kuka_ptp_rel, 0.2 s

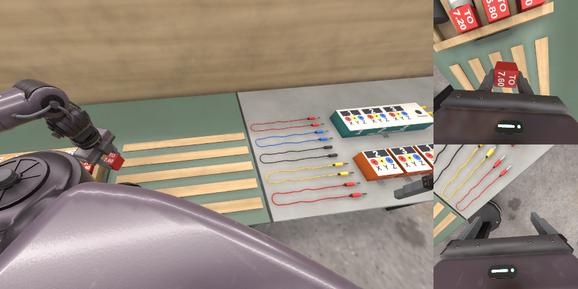R joints -16 128 11 116 -65 28 132, 408 -367 258, 0 0 -100, -1 -100 0, 110. L joints 79 122 -96 124 -74 -4 12, 205 494 114, 0 0 -100, 98 20 0, 46. Torso joints 776. Base. Head 26 57. Camera 116 31 650, 49 24 -84, 43 -90 0

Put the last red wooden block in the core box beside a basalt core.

R: PTP_REL {A1 -0.27, A2 -0.06, A3 0.00, A4 0.02, A5 0.18, A6 -0.23, A7 0.08}
L: PTP_REL {A1 -2.42, A2 7.50, A3 -1.30, A4 -0.85, A5 3.14, A6 1.11, A7 -1.30}
L: GRIP(29.9)
SET_torso({t1 1.7})
